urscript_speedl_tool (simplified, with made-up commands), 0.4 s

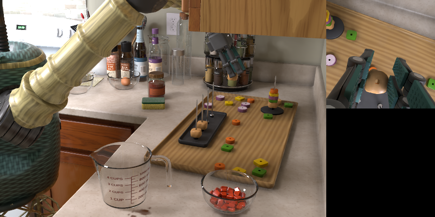R 257 358 1335, 48 86 -17, -35 1 -94, 32. Base. Camera 1490, 0 36 93, 100 0 0

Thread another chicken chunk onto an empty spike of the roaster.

speedl(in_tool([-0.006, 0.075, 0.004, -0.02, 0.00, 0.01]), a=5)
rq_move(188)
set_base([0.000, 0.000, 0.000])
